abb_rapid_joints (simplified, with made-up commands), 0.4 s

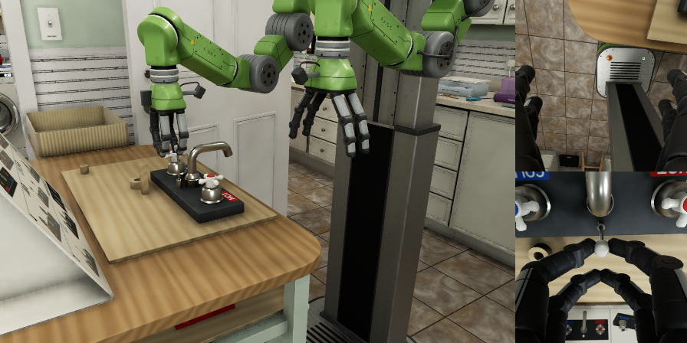R joints -11 4 37 75 108 162 34, 512 -116 134, 0 0 -100, 9 100 0, 9, tips 19 -11 146, 18 13 146, -18 4 147, -18 -7 146. L joints -1 -62 93 87 71 -161 162, 337 194 198, 0 0 -100, 0 -100 0, 126, tips 18 74 147, 18 -74 147, -18 -74 147, -18 74 147. Torso joints 821. Base. Camera 906 719 406, -58 -75 -34, -79 61 1
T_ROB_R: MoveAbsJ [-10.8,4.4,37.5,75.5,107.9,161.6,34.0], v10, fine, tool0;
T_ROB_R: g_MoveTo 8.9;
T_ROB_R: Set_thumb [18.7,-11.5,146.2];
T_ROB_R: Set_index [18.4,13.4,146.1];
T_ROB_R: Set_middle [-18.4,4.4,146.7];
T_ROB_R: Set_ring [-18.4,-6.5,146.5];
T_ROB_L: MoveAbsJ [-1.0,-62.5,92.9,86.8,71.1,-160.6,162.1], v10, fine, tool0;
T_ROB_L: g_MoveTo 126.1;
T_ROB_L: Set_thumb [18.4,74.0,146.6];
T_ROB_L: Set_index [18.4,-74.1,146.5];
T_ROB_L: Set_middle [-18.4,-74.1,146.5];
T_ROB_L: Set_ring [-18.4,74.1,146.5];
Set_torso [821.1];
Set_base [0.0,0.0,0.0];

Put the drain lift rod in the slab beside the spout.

T_ROB_R: MoveAbsJ [-10.7,4.9,35.7,76.3,108.9,160.5,35.0], v20, fine, tool0;
T_ROB_R: g_MoveTo 0.0;
T_ROB_R: Set_thumb [18.7,-2.9,142.7];
T_ROB_R: Set_index [18.4,0.5,140.8];
T_ROB_R: Set_middle [-18.4,-9.3,139.9];
T_ROB_R: Set_ring [-18.4,6.9,140.0];
